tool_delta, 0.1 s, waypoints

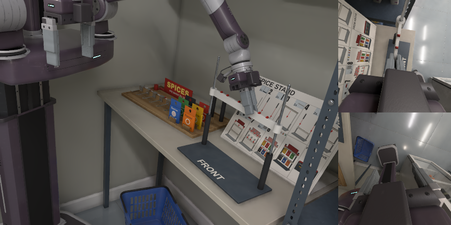R -202 183 673, 1 100 0, -47 1 -88, 94. L 300 362 879, 28 84 -47, -85 -1 -52, 8. Base. Camera 601, 4 41 91, 99 -10 0

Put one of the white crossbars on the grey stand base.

R500500501499499500500 L488500518501498501492 B500500500
